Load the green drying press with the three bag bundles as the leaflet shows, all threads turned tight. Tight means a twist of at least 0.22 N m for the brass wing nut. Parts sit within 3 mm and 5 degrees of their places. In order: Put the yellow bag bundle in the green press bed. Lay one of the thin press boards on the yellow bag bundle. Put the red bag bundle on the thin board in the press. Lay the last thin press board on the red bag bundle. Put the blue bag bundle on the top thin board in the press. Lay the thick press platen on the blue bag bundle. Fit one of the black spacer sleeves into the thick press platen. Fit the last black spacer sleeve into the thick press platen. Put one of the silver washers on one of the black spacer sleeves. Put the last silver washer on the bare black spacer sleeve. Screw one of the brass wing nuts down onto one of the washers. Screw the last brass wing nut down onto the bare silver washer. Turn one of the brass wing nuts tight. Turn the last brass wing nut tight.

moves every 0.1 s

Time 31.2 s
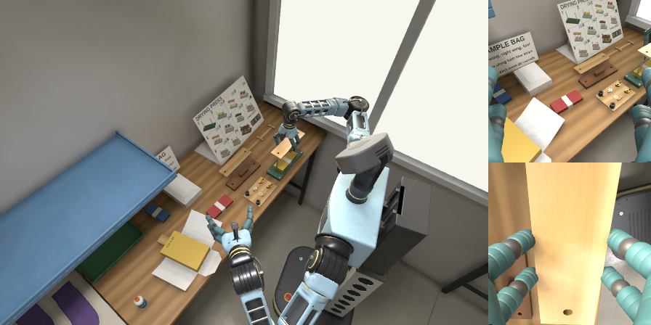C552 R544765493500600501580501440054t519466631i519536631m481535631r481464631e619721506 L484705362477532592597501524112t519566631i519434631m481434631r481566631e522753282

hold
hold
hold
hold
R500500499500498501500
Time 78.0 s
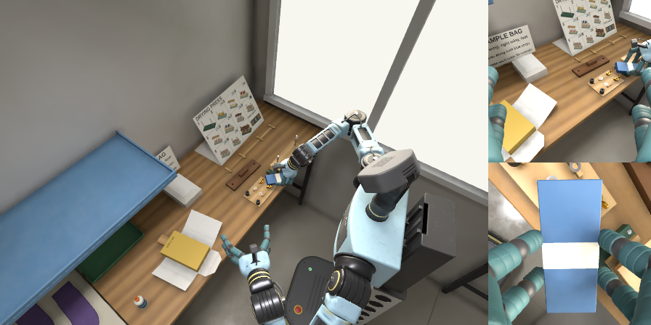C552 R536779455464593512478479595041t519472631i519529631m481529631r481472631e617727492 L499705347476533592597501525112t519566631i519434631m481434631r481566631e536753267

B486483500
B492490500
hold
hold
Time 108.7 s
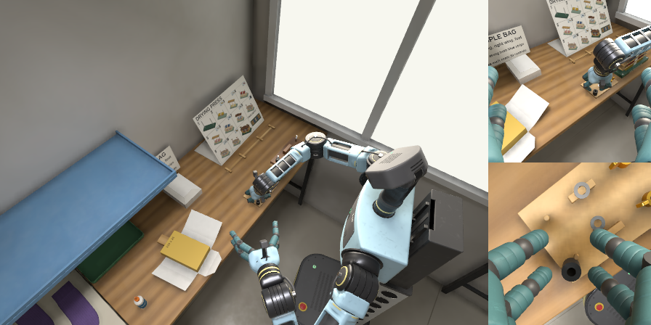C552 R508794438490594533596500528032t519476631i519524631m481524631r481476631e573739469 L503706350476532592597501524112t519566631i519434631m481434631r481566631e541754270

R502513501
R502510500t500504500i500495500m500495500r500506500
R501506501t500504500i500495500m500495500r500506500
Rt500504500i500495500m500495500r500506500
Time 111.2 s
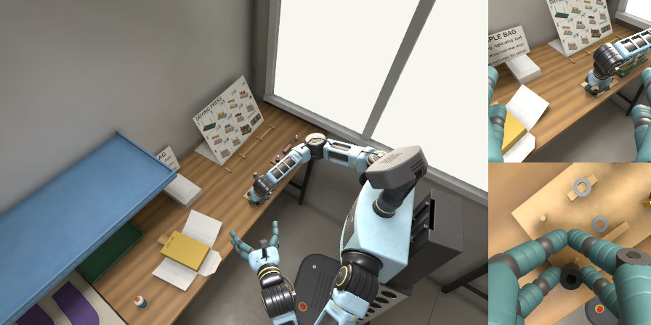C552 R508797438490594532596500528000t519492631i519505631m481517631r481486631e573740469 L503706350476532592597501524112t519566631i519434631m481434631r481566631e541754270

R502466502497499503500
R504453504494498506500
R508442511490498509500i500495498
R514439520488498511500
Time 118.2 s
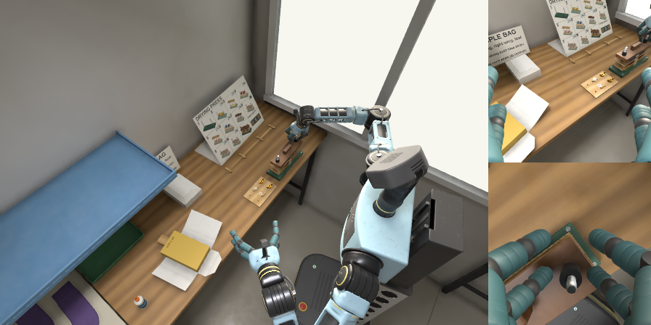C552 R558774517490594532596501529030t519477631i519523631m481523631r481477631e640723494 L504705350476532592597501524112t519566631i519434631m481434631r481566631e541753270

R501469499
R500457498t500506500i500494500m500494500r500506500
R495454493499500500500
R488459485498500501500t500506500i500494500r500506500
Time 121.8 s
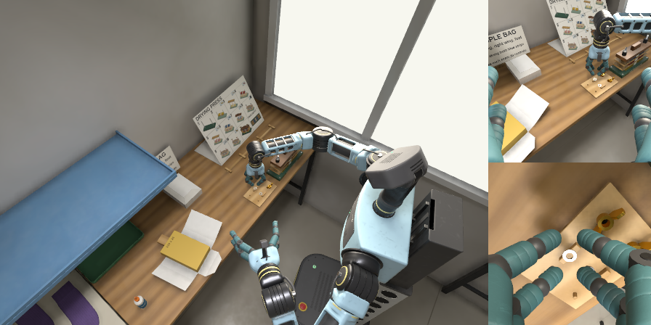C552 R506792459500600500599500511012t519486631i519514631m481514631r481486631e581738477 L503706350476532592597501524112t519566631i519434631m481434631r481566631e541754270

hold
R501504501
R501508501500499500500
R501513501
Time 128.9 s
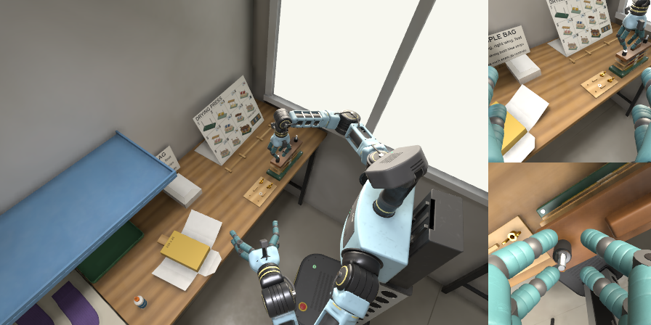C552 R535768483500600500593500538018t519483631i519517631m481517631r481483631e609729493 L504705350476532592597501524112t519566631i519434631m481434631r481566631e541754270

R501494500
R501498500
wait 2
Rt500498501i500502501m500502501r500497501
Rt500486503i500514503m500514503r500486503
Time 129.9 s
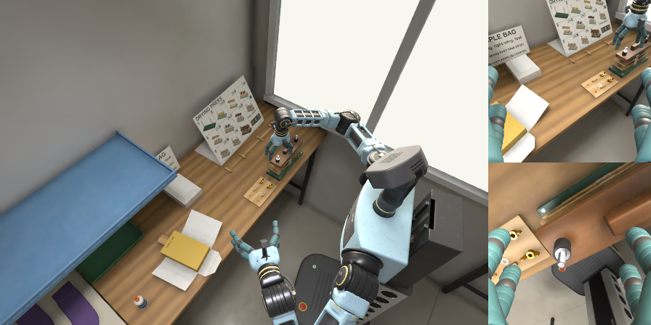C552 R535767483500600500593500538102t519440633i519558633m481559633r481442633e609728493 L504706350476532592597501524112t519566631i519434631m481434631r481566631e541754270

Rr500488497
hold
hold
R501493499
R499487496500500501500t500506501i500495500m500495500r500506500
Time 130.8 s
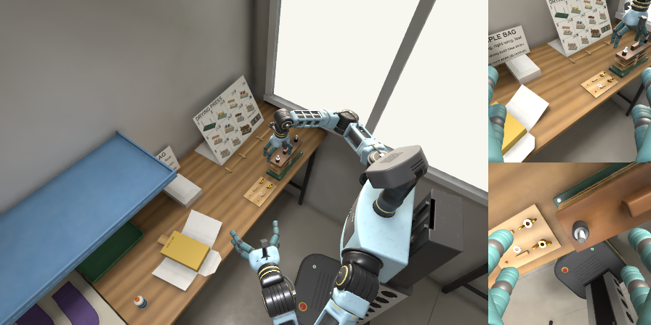C552 R531762476494600503590504544091t519447632i519554632m481554632r481446631e606727493 L504705350476532592597501524112t519566631i519434631m481434631r481566631e541753270

R482501455505483512500t500510496i500489499m500489499r500511498
R482504454504481510500t500512489i500488493m500489493r500512492
R482510455503480506500t500517483i500487487m500487487r500514486
R482516456502479502500t500515484i500484482m500484482r500516483
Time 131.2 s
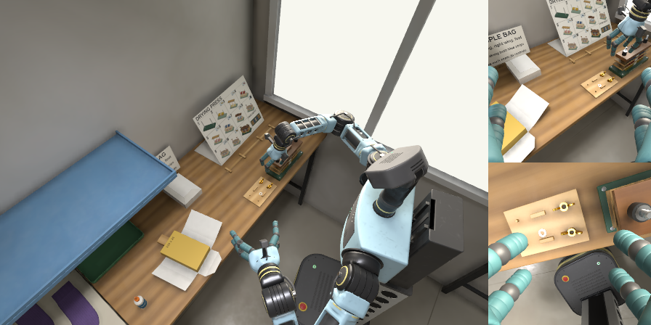C552 R524763460481598507578511562061t518463622i519541626m481541626r481460625e601728491 L504705350476532592597501524112t519566631i519434631m481434631r481566631e541753270

R483525461501479499500t500511488i500487485m500486485r500513486
R485533467500479496500t500509493i500490489m500489489r500510490
R489539476499481492500t500507496i500491493m500491493r500509493
R493544484499482489500t500503498i500493496m500493496r500507496
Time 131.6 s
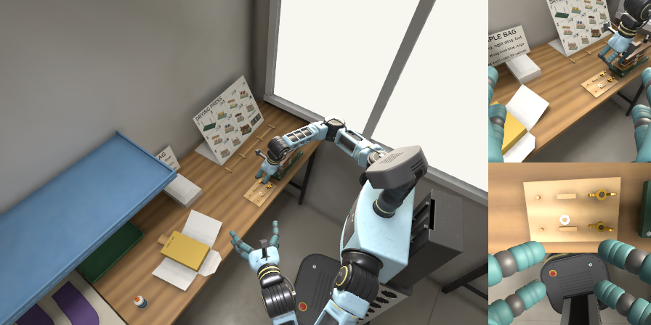C552 R518773448484599503561507579033t518477609i519526611m481526611r481474611e592732486 L503706350476532592597501525112t519566631i519434631m481434631r481566631e541753270

R496547491499484487500t500502500i500497498m500498498r500502498
R498547495499487488500m500499499r500501499
R500539498499491492500t500502500i500498499m500497499r500503499
R501529499t500501500i500499500m500499500r500501500
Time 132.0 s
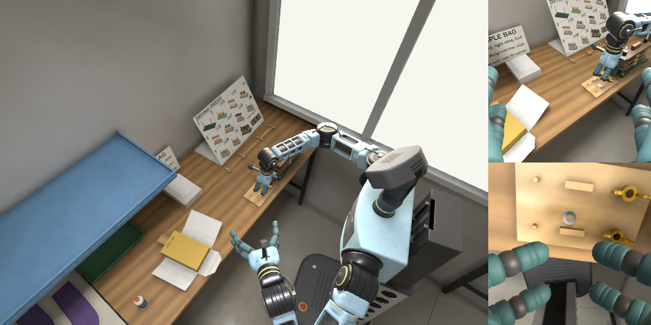C552 R517789446499600500547500588028t519479609i519523609m481523609r481478609e586737481 L503706350476532592597501525112t519566631i519434631m481434631r481566631e541753270

R501516500t500502499i500497499m500497499r500503499
Rt500499500i500499500m500499500r500500501
R501501500500500500500t500499500
Rm500500501
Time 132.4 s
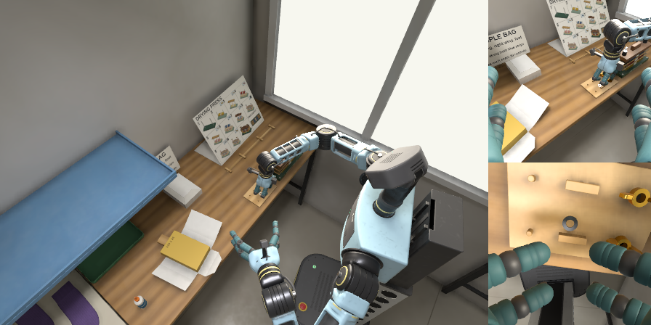C552 R517793446499600500546500589026t519479609i519521609m481521609r481479609e586739481 L504706350476532592597501524112t519566631i519434631m481434631r481566631e541754270

hold
hold
R502501501
R502503501
R501506501
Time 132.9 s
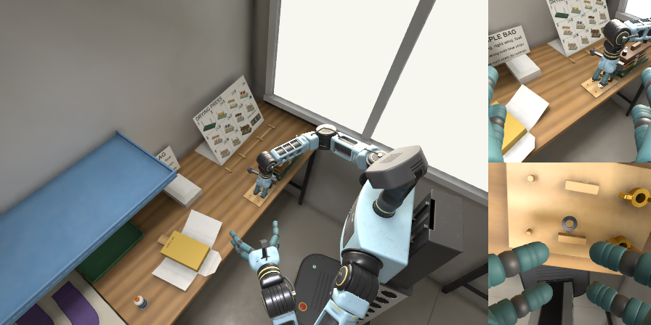C552 R517794446500600500546500589026t519479609i519521609m481521609r481479609e586739481 L503706350476532592597501524112t519566631i519434631m481434631r481566631e541754270

R501506500
R501507500
R501507500
R501507500
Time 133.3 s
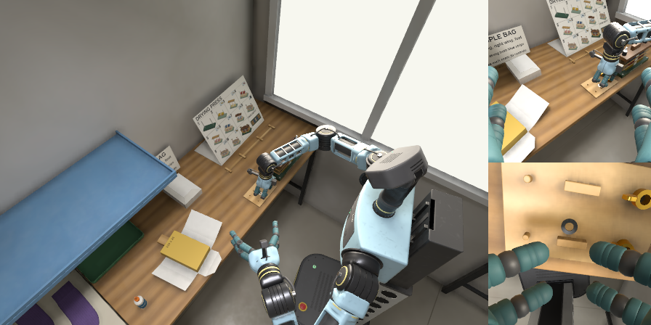C552 R517796446500600500546500589026t519479609i519521609m481521609r481479609e586740481 L503706350476532592597501524112t519566631i519434631m481434631r481566631e541754270

R501507500
R501507500
R501507500
R501506500
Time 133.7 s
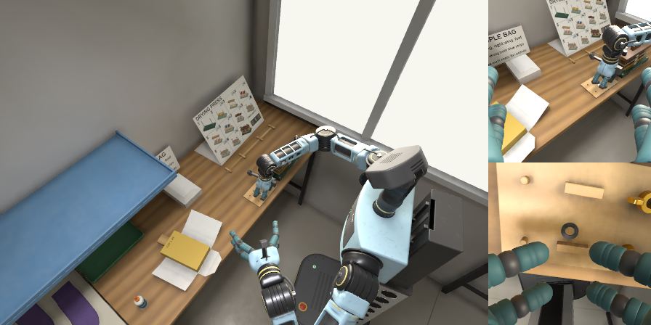C552 R517799446500600500546500589026t519479609i519521609m481521609r481479609e586741480 L503706350476532592597501524112t519566631i519434631m481434631r481566631e541754270

R501506501
R501507501
R501507500
R501507500
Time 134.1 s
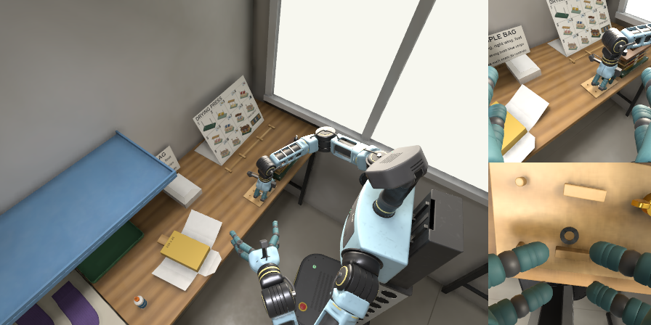C552 R517801446500600500546500589026t519479609i519521609m481521609r481479609e586742480 L503706350476532592597501524112t519566631i519434631m481434631r481566631e541754270

R502507500
R502507501
R502507501
R501507500
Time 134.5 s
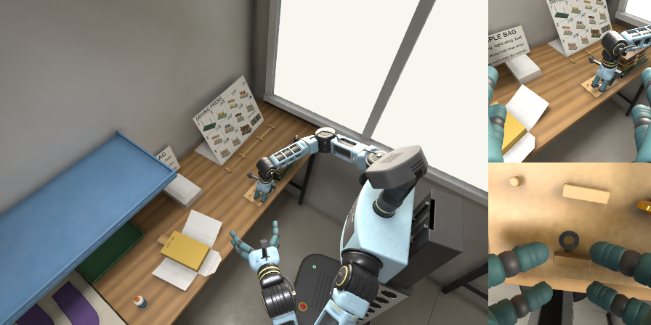C552 R517804446500600500546500589026t519479609i519521609m481521609r481479609e586743480 L503706350476532592597501524112t519566631i519434631m481434631r481566631e541754270

R501506500499500500500
R501504500
R501502500
R501502500
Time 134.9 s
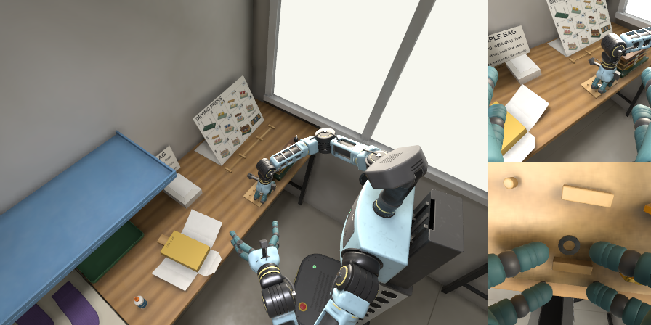C552 R517806446500600499546501589026t519479609i519521609m481521609r481479609e586743480 L503706350476532592597501524112t519566631i519434631m481434631r481566631e541754270

hold
R501502500
hold
R501502500
R501499501
hold
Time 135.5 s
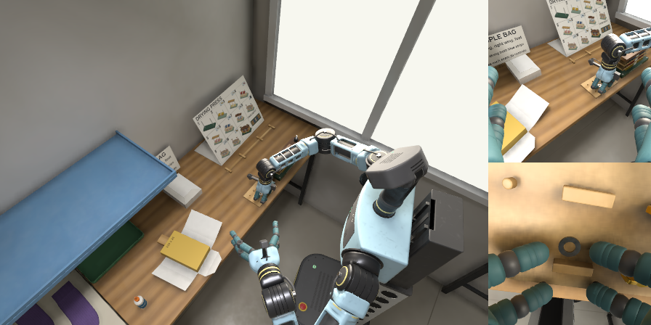C552 R517806446500600499546501589026t519479609i519521609m481521609r481479609e586744479 L504706350476532592597501524112t519566631i519434631m481434631r481566631e541754270

Rm500501500
hold
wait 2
R502500500t500505500i500496501m500495500r500505500
R502500500501500500500
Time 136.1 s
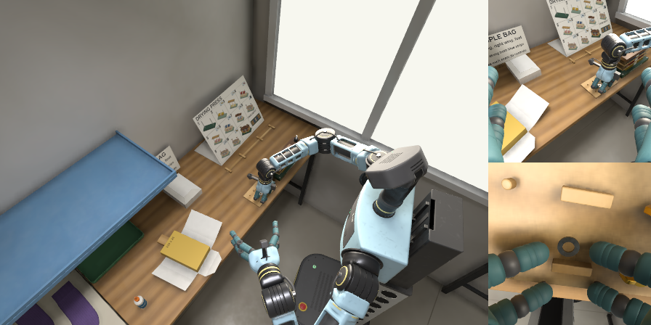C552 R517806446500600499546501589025t519479609i519521609m481521609r481479610e586743480 L503706350476532592597501524112t519566631i519434631m481434631r481566631e541754270

Rt500505500i500495500m500495500r500505499
Rt500505500i500495500m500495500r500505500
Rt500505500i500495500m500495500r500505500
Rt500505500i500495500m500495500r500505500
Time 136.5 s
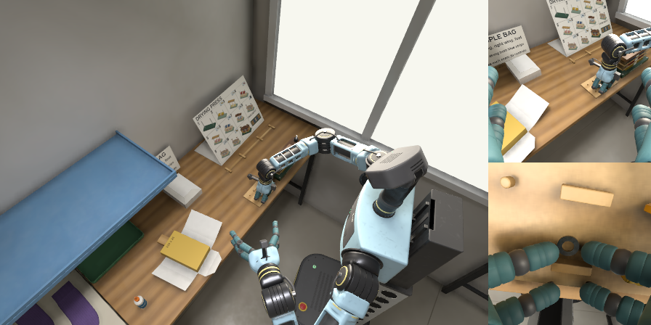C552 R518806446500600500546500589013t519486609i519515609m481515609r481485609e586743479 L503706350476532592597501524112t519566631i519434631m481434631r481566631e541754270

Rt500505500i500495500m500495500r500505500
Rt500505500i500495500m500495500r500505500
Rt500505500i500495500m500495500r500505500
Rt500500499i500500499m500495500r500505500
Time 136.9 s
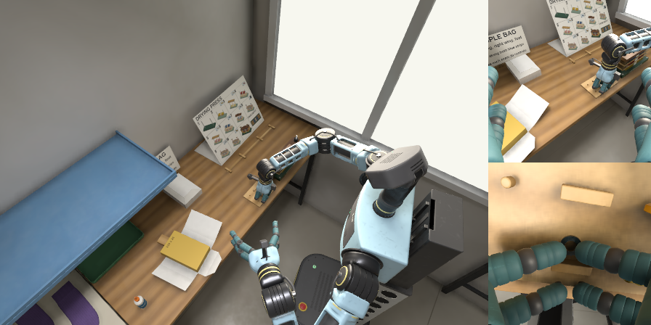C552 R518806446500600500546500589005t519490610i519512610m481509609r481491609e586743479 L504706350476532592597501524112t519566631i519434631m481434631r481566631e541754270

Rt500499499i500500499m500495500r500505500
Rt500503498i500496497m500499499r500501499
Rt500504498i500494497m500498497r500502497
R501500500
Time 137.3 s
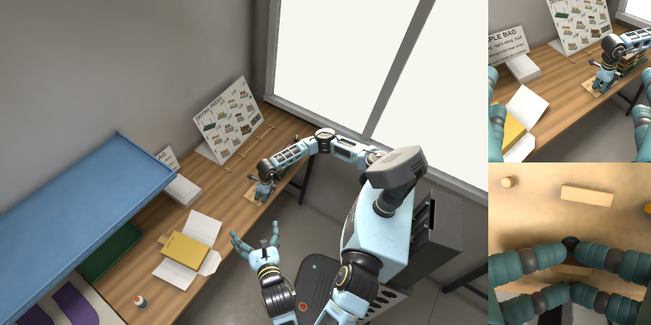C552 R518806446500600500546500589005t519491609i519511610m481507608r481493609e586743479 L503706350476532592597501524112t519566631i519434631m481434631r481566631e541754270

hold
hold
R501496500
R501493500499500499500
R501489501
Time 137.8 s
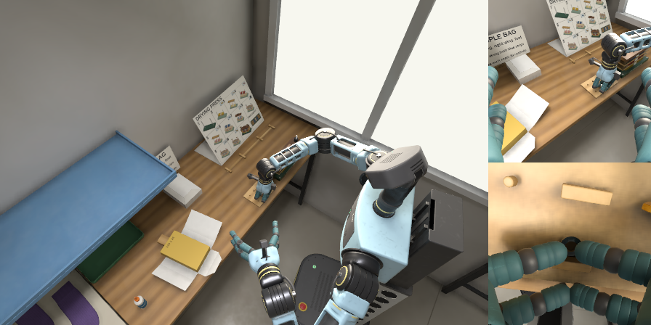C552 R518805446501600500546500589005t519491609i519511610m481506608r481494608e586743480 L503706350476532592597501524112t519566631i519434631m481434631r481566631e541754270

R501488501
R501488500
R501489500
R501492500
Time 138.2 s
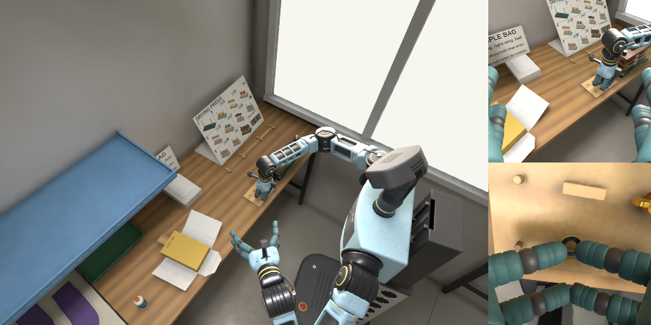C552 R518801446501600499546500589005t519491609i519511610m481506608r481494608e586742480 L503706350476532592597501524112t519566631i519434631m481434631r481566631e541754270

hold
hold
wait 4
R500499500
hold
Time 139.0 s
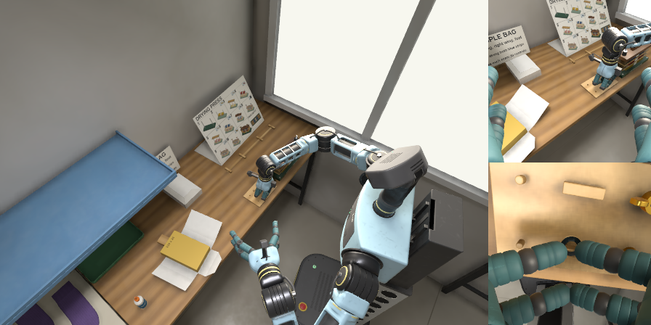C552 R517800446501600499546500589004t519491609i519511610m481506608r481494608e586741480 L503706350476532592597501524112t519566631i519434631m481434631r481566631e541754270

hold
R501500500
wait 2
R501493500i500494495
R501485500500500501500
R502470501501500504500
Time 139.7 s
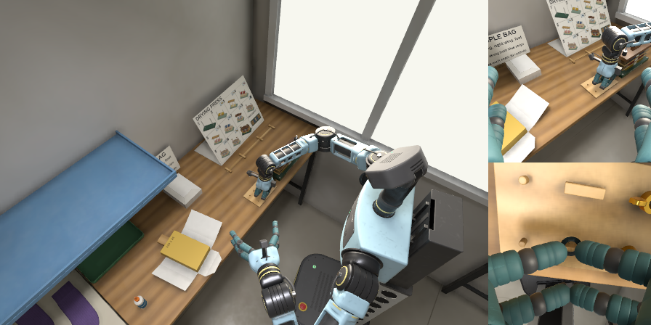C552 R517798446501600499546500589005t519491609i519511610m481506608r481494608e586741480 L503706350476532592597501524112t519566631i519434631m481434631r481566631e541754270

R504457502502500508500
R507447507503500513500
R513443514504500517500
R521448526506501518500
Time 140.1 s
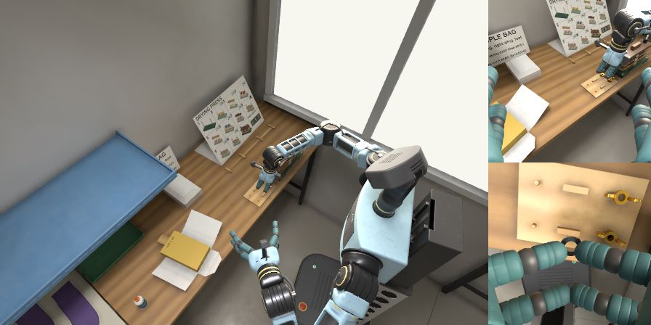C552 R519782448487599503546503589005t519491609i519511610m481506608r481494608e591735486 L503706350477532592597501524112t519566631i519434631m481434631r481566631e541754270

R528457535507501518500
R534470544507501513500
R537481549507500508500
R539490553507500502500
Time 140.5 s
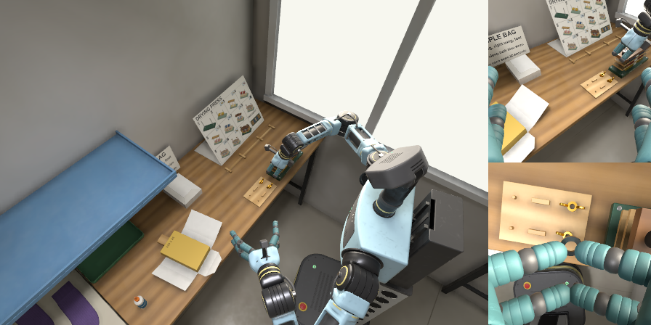C552 R529770461470595511546504589005t519491609i519511610m481506608r481494608e610730494 L504705350477532592597501524112t519566631i519434631m481434631r481566631e541754270

R539495554506501499500
R539497554505501495500
R538497554503501493500
R538497554500501489500
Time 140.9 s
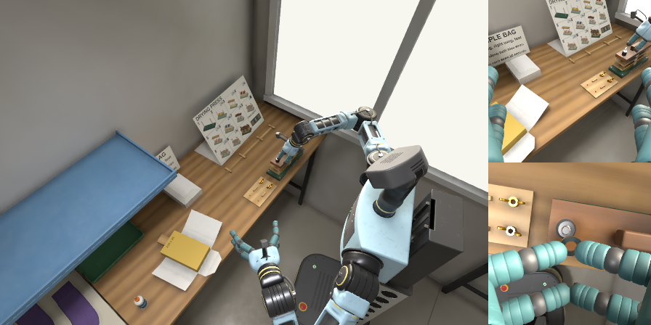C552 R542769480473595517546498589005t519491609i519511610m481506608r481494608e628726495 L504705350477532592597501524112t519566631i519434631m481434631r481566631e541754270

R538497555496501485500
R538496555492501483500
R537496554489500484500
R535498551489500487500
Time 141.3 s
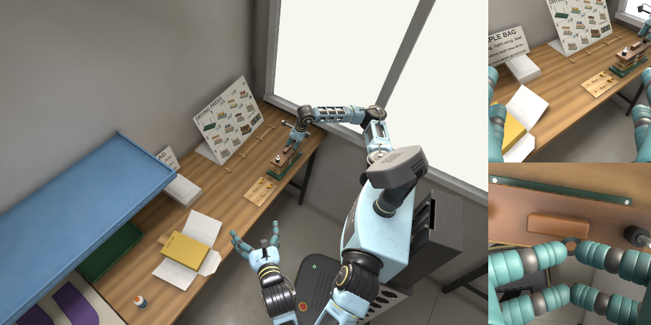C552 R555768498490599509546496588005t519491609i519511610m481506608r481494608e636723495 L504705350476532592597501524112t519566631i519434631m481434631r481566631e541754270

R532500545491500490500
R523505532495500493500
R514509519
R507508508
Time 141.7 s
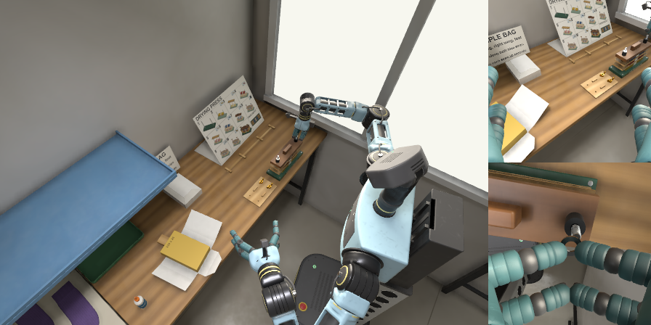C552 R564769511499600500546500589005t519491609i519511610m481506608r481494608e638723494 L504705350476532592597501524112t519566631i519434631m481434631r481566631e541754270

hold
hold
hold
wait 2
R500500498
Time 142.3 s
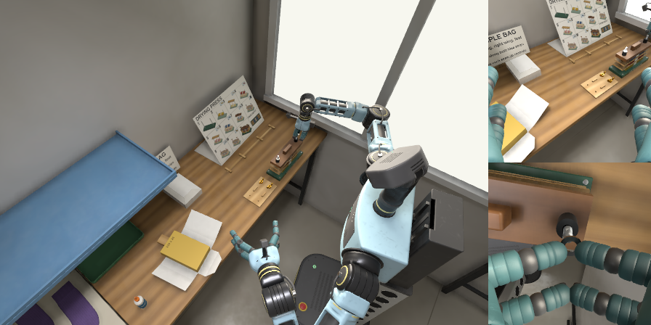C552 R564770511500600501546499589005t519491609i519511610m481506608r481494608e639723494 L504705350476532592597501524112t519566631i519434631m481434631r481566631e541753270

R499499498
hold
R500499499
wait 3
R500500500
R499501500
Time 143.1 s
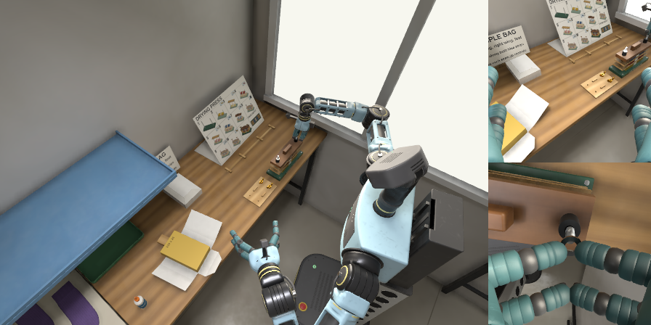C552 R564770511500600501546499589005t519491609i519511610m481506608r481494608e639723494 L504705350476532592597501524112t519566631i519434631m481434631r481566631e541753270

R499503500
R500505499
R501505499
R501504499t500502499i500497498m500499499r500501499
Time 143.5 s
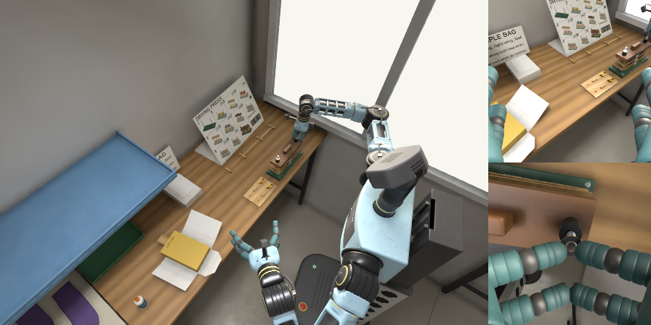C552 R563772511500600501546499589005t519491609i519511610m481506608r481494608e638723494 L504705350476532592597501524112t519566631i519434631m481434631r481566631e541753270

Rt500500499i500501500m500501500r500500499
Rt500498500i500502500m500502500r500498500
Rt500495500i500505500m500504500r500496500
R501500500t500491501i500508500m500509501r500490501
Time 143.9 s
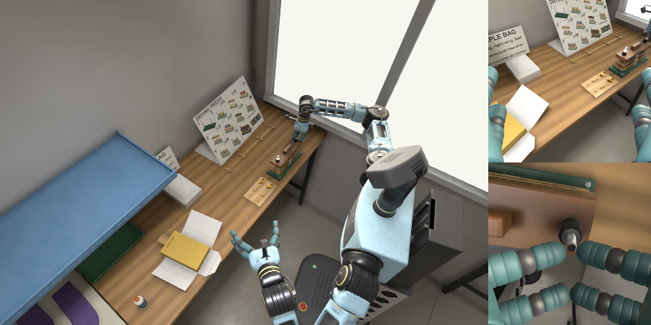C552 R564772511500600501546499589008t519489609i519513610m481508608r481492608e638723494 L504705350476532592597501524112t519566631i519434631m481434631r481566631e541753270

Rt500493500i500505500m500509501
Rr500493501
hold
Ri500500499m500502500r500498500
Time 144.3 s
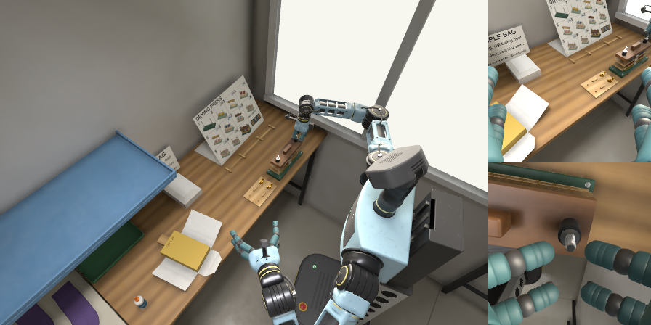C552 R564773511500600501546499589020t519482609i519518610m481517609r481483609e638723494 L504705350476532592597501524112t519566631i519434631m481434631r481566631e541753270

hold
Rr500499500
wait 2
R501495499
R501490499
R501481499
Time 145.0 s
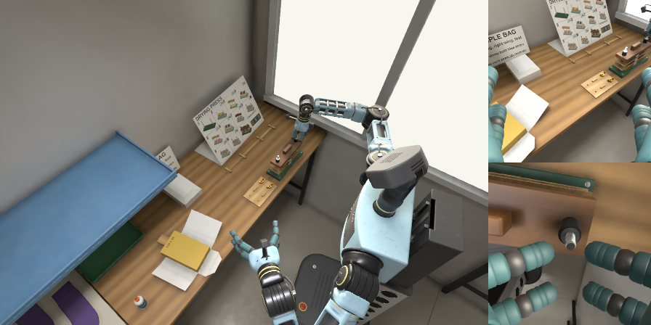C552 R564771511500600501546499589020t519482609i519518609m481518609r481482609e638723494 L504705350476532592597501524112t519566631i519434631m481434631r481566631e541753270

R501475499
R500475500
R501481500
R501488500
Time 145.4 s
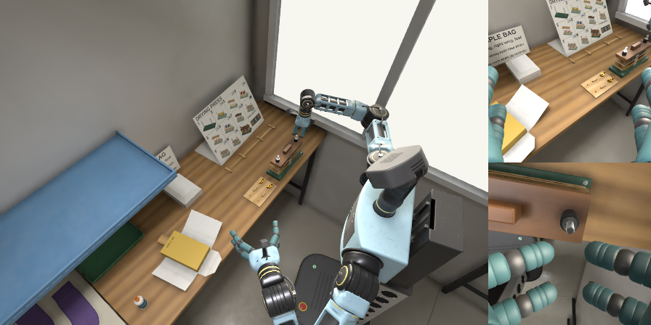C552 R564764511500600501546499589020t519482609i519518609m481518609r481482609e637723494 L504705350476532592597501524112t519566631i519434631m481434631r481566631e541753270

R501495499
hold
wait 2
Rt500498503i500502503m500502503r500498503
Rt500489513i500512513m500512513r500488513
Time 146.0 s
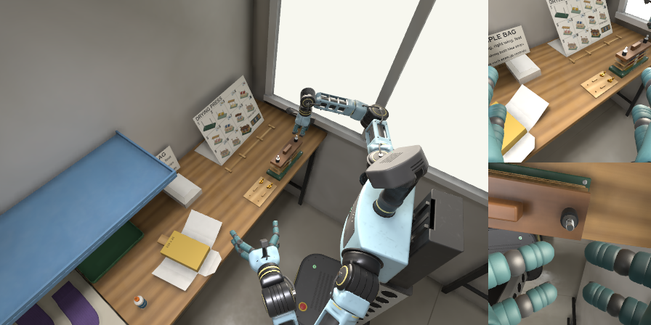C552 R564763511500600501546499589020t519482610i519518609m481518609r481482609e637722494 L504705350476532592597501524112t519566631i519434631m481434631r481566631e541753270

Rt500473521i500529522m500529522r500471522
Rt500462518i500541519m500541519r500459519
Rt500464509i500537511m500537511r500463511
Ri500522503m500522503r500478503
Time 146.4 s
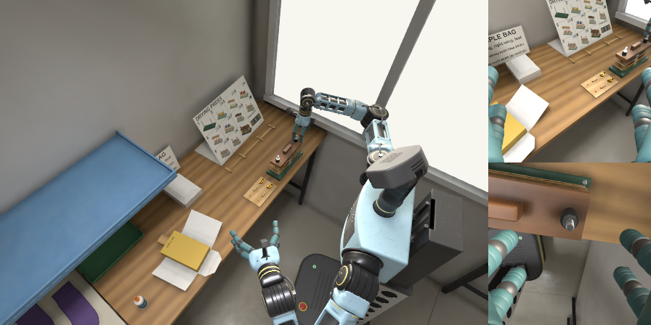C552 R564763511500600501546499589093t519445632i519554632m481554632r481446632e637722494 L504705350476532592597501524112t519566631i519434631m481434631r481566631e541753270

Rt500489499i500512499m500512499r500488499
hold
Rt500499500
R500497498t500513500i500488500m500488500r500512500
